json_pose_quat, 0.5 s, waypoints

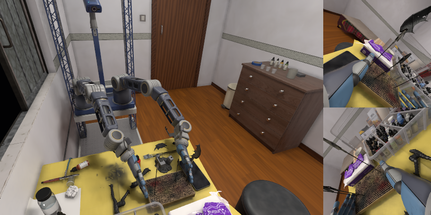R 998 146 806, 34 93 -16, 75 -37 -55, 25, tips 47 87 62, 22 121 82, 4 129 85, -14 122 81. L 994 239 800, 45 -89 -9, -82 -46 34, 24, tips 46 -87 62, 22 -118 84, 3 -129 86, -15 -122 82. Camera 1423 0 1393, -79 31 -52, 33 94 4
{"right": {"position": [0.998, 0.146, 0.806], "rotation": [0.511, -0.723, -0.234, -0.401], "gripper": 0.025, "thumb": [0.047, 0.087, 0.062], "index": [0.022, 0.121, 0.082], "middle": [0.004, 0.129, 0.085], "ring": [-0.014, 0.122, 0.081]}, "left": {"position": [0.994, 0.239, 0.800], "rotation": [0.445, 0.689, -0.270, 0.504], "gripper": 0.024, "thumb": [0.046, -0.087, 0.062], "index": [0.022, -0.118, 0.084], "middle": [0.003, -0.129, 0.086], "ring": [-0.015, -0.122, 0.082]}}

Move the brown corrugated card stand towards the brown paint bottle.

{"right": {"position": [0.997, 0.151, 0.807], "rotation": [0.521, -0.717, -0.237, -0.399], "gripper": 0.024, "thumb": [0.046, 0.087, 0.062], "index": [0.022, 0.121, 0.081], "middle": [0.004, 0.126, 0.089], "ring": [-0.015, 0.117, 0.087]}, "left": {"position": [0.994, 0.234, 0.801], "rotation": [0.453, 0.683, -0.272, 0.503], "gripper": 0.023, "index": [0.022, -0.120, 0.081], "middle": [0.004, -0.128, 0.087], "ring": [-0.015, -0.112, 0.091]}}
